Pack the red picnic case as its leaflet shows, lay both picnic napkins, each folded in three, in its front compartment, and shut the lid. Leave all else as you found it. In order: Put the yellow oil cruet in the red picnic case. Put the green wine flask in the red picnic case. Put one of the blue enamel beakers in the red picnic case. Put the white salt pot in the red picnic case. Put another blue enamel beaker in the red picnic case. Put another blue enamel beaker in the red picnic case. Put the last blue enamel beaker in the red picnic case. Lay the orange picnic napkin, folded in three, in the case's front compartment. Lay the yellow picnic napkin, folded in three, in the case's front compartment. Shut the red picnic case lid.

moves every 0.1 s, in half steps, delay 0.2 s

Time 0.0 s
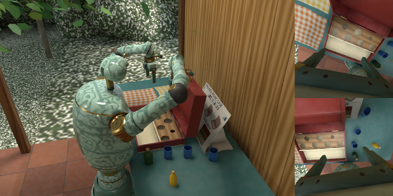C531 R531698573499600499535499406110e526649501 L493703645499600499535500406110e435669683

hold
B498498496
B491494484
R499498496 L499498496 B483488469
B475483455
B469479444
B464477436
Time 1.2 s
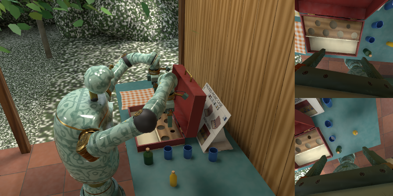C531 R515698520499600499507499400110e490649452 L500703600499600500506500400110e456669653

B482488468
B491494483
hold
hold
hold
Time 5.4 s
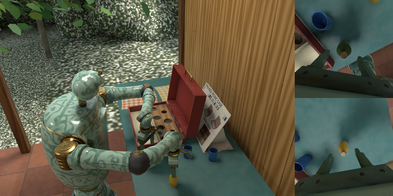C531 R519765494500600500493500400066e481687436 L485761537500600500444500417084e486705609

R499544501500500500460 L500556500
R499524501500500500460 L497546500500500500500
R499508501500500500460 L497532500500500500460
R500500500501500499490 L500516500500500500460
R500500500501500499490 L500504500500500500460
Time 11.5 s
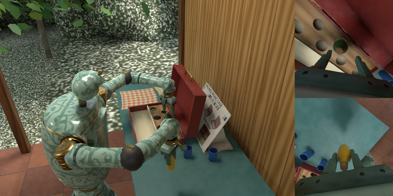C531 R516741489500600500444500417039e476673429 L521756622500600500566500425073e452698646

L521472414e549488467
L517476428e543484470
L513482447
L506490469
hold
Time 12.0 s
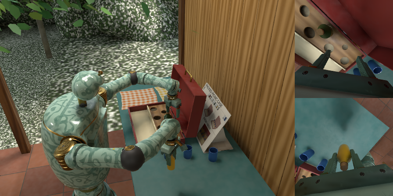C531 R516741489500600500444500417039e476673429 L527748600500600501566501425079e464694638

hold
hold
hold
B500501502
B502505510
B504510521
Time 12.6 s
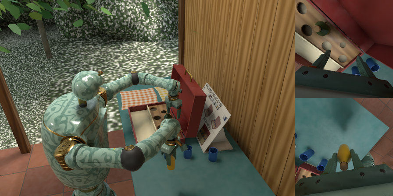C531 R516741489500600500444500417039e476674429 L527747598500600500566500425079e466694637

B505515531
B507520541
L499498501 B509525551
B510530559
B510533565
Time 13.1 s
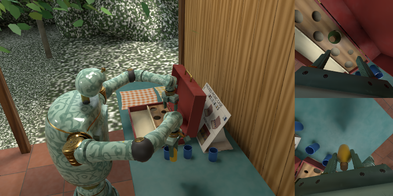C531 R520741503500600500450500413039e487674443 L523747613500600500571501430079e458694649

B511535571
B512538576
B512539577
B512538576
B512538576
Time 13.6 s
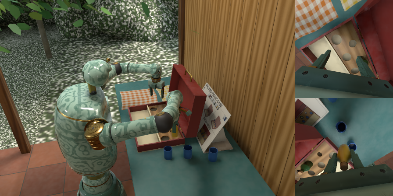C531 R526741558500600500476500403039e509674489 L499747665500600500588501452079e428694680

B511537574
B510534568
B510531563
B509527556
B508524548
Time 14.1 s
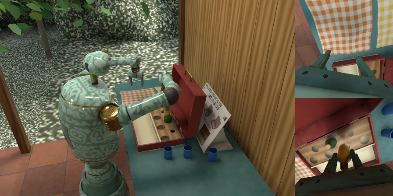C531 R517741610500600500502500400039e519674543 L464747706500600500597500476079e387694704

B507519537
B505514528
B503508517
hold
hold
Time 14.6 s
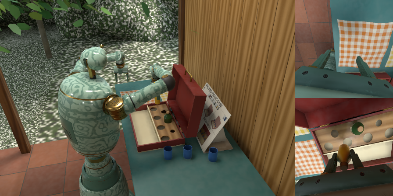C531 R503741645500600499520499402039e518674576 L432747729500600500600500494079e361694712

hold
hold
hold
hold
R501500499 L501498499
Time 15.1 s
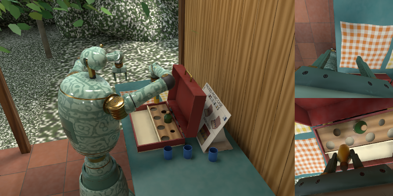C531 R501741647500600500522500402039e518674578 L429747731500600500600500496079e359694712

R508508506 L513496505504508496500
R521518513 L528494515509516492500
R536534524500502500500 L552492525517528486500
R547550532501504499500 L574488534523542481500
R549560534 L587484539527548477500
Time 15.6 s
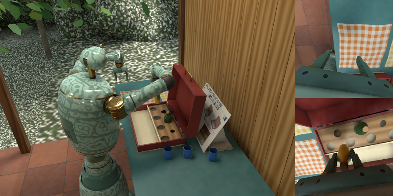C531 R503743649500600500522500402039e518675579 L432747732503600503600498490079e361694713

R543562528501502499500 L590482539529550475500
R525550515 L590482539529550475500
R508536506 L592482539530550474500
R501518501 L594480538529552472500
R500504500 L592480536529552472500
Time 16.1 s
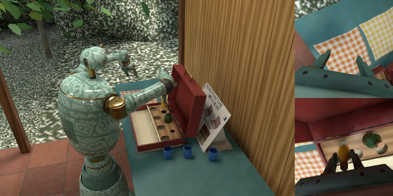C531 R514758656500600500519500402039e516686586 L455743743528594520584486447079e370699713

L592480536532552473500
L591478535530550474500
L587478533528548474500
L581480530526544475500
L562486521522534479500
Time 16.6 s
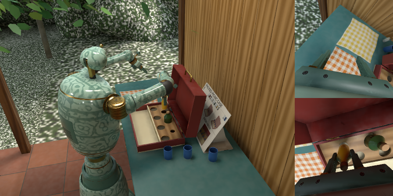C531 R515761657500600500519500402039e516687586 L481738753560577521545489411079e384705710

L539490512514522486500
L517494506509510495500
hold
hold
hold
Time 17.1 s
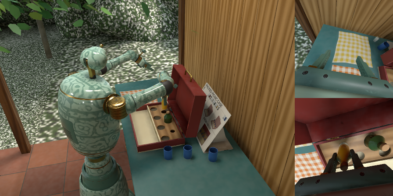C531 R515761657500600500519500402039e516687586 L495735758575565513517500402079e398706706

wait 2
L497498500
R499498501
L497498500
hold
R499498499
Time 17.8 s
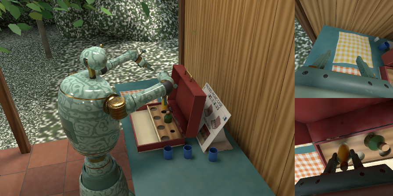C531 R515761657500600500519500402039e515687586 L495735759575565514518500402079e398706706

hold
R499506499 L490500501
R496522498 L473504506
R494532500 L449512513499500499496
R494536500 L420518521e423516518
R494538500 L405522524500500500493
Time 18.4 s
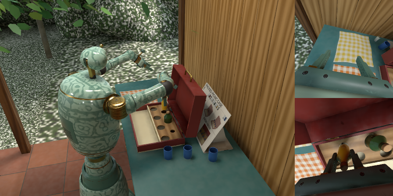C531 R514763657500600500519500402039e515689587 L492736760575565514518500402079e395707707

R497538500 L400524523
R501534499 L399524524500500500497
R500528497 L400524526
R499518499 L399524524500502500497
R499506499 L402524524
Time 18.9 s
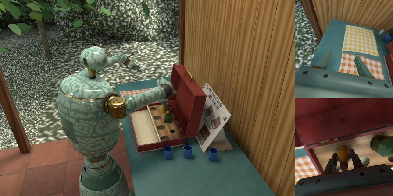C531 R514774657500600500519500402039e514695588 L468742766575564515519500402069e372712710

R500502500500500500515 L400524526499500499497
L402524524
R499492499 L400526526499500501497
R499470499 L400524526
R499440496 L399524524500502500497
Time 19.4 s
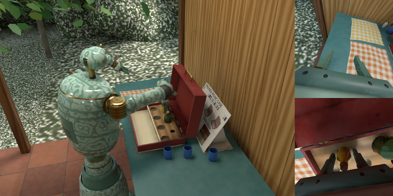C531 R514777657500600500519500402054e514697589 L440749773576564514518500402063e354714708

R499414490500502500500 L402524524
R502404473500506500500 L415520520e476494495
R504408449500512500500 L437514515
R505430427499516501503 L466508508
R505452407499520501500 L486502502
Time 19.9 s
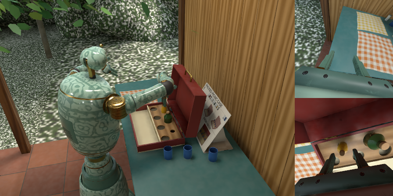C531 R514759654501600500517500402054e517686584 L414756780576564513518500402057e344714706

R507474394499522501500
R508488390499524501500
R507498388499524501503
R507502388499524501500
R506502390499522501500
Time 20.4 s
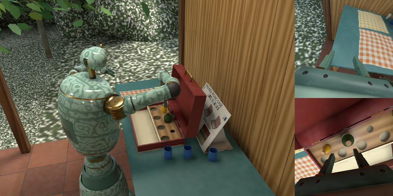C531 R516748630501600501499501400057e525677559 L409757781576564513517500402057e344713706

R507500388499524501500
R508500390499524501503
R507502388497524503500
R506502390497524503500
R507500391499524501500
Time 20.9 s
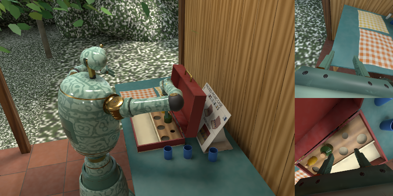C531 R518748603501600501479501402063e525679528 L409757781576564513518500402057e344713706

R506502390497522500504
R507502388497522500500
R513502391499524501500
R522506393499526501500
R536512399497528500504
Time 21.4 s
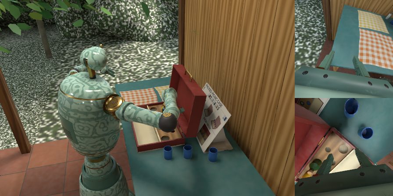C531 R521748570500600501456501410067e512689497 L409757781576564513518500402057e344713706

R556518411497530500500
R574524430497530500500
R588530450497528500500e503500503
R598532467499526499503e525492520
R604532479499524499500e540482534
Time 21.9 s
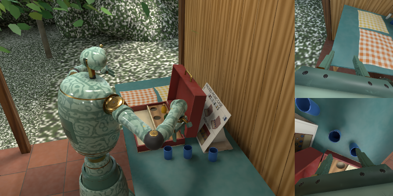C531 R533751545500600501434500425071e496699482 L409756781576564513518500402057e344713706

R604532481499524499500e548472542
R604532484499524499500e551470551
R604534487500524497503e552472561
R605534486500524497500e552482569
R592528487500520497500e548490568
